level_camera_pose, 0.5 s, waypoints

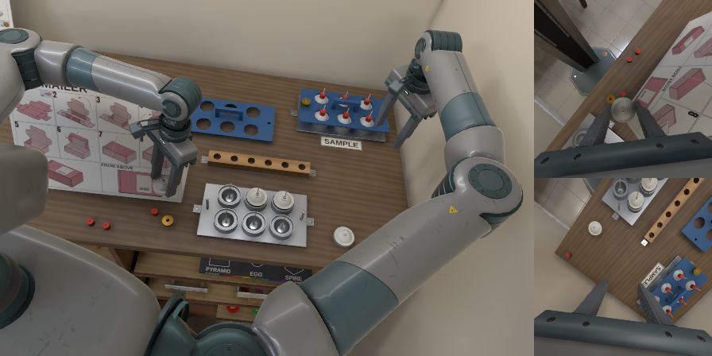R 396 723 627, 0 100 0, -44 0 90, 67. L -159 830 503, -20 96 -18, -66 0 75, 54. Base. Camera 950, 10 84 54, 99 -12 0
R599681407500600500456500590067 L460708376480596482434500575054 B500500500

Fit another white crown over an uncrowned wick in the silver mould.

L499703381480597483434500575045
